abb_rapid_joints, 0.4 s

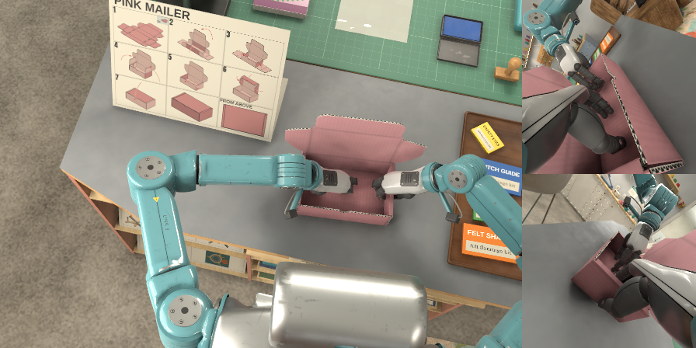R joints 75 42 -72 95 100 -61 -52, 496 -109 27, 8 7 -99, -6 100 7, 4, tips 16 37 123, 21 56 124, 4 57 124. L joints 86 35 -91 111 61 -47 4, 482 29 19, 22 3 -98, -27 96 -3, 50, tips 16 -15 124, 21 -79 126, 4 -80 125. Torso joints 263. Base. Camera -19 97 1283, 37 8 -93, 22 -97 1
T_ROB_R: MoveAbsJ [75.3,42.0,-72.4,95.2,100.1,-60.9,-51.8], vmax, fine, tool0;
T_ROB_R: g_MoveTo 3.9;
T_ROB_R: Set_thumb [15.9,37.5,123.3];
T_ROB_R: Set_index [20.9,55.9,124.3];
T_ROB_R: Set_middle [3.9,57.0,124.2];
T_ROB_L: MoveAbsJ [85.7,35.2,-91.4,110.6,61.0,-47.1,4.3], vmax, fine, tool0;
T_ROB_L: g_MoveTo 49.6;
T_ROB_L: Set_thumb [15.7,-14.7,124.2];
T_ROB_L: Set_index [21.2,-78.9,125.6];
T_ROB_L: Set_middle [4.4,-79.5,125.3];
Set_torso [263.3];
Set_base [0.0,0.0,0.0];

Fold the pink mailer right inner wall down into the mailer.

T_ROB_R: MoveAbsJ [76.0,41.5,-72.5,95.2,99.6,-61.2,-51.0], vmax, fine, tool0;
T_ROB_R: g_MoveTo 0.0;
T_ROB_R: Set_thumb [17.9,57.7,115.3];
T_ROB_R: Set_index [20.2,45.1,119.6];
T_ROB_R: Set_middle [4.3,51.2,121.5];
T_ROB_L: MoveAbsJ [84.4,35.3,-92.2,109.8,60.2,-46.1,4.0], vmax, fine, tool0;
T_ROB_L: g_MoveTo 46.9;
T_ROB_L: Set_thumb [20.4,-17.4,124.4];
T_ROB_L: Set_index [22.0,-78.0,125.0];
T_ROB_L: Set_middle [4.5,-78.9,125.3];
Set_base [-0.1,0.0,0.0];
